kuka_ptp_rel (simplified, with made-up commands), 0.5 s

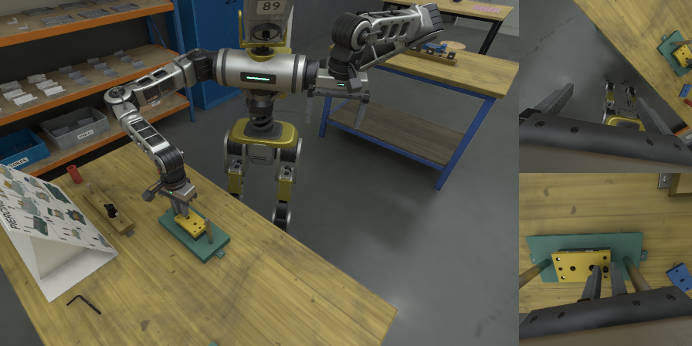R joints 80 39 -93 94 -99 81 -105, 466 -172 74, 0 0 -100, -33 -95 0, 17. L joints -22 133 49 108 133 -94 45, 354 237 390, 0 0 -100, 0 -100 0, 110. Torso joints 479. Base. Camera 1007 169 776, -73 -13 -67, -19 98 1

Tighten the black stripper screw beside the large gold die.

R: PTP_REL {A1 0.39, A2 0.06, A3 -0.61, A4 0.24, A5 0.05, A6 -0.39, A7 -23.34}
R: GRIP(0.0)
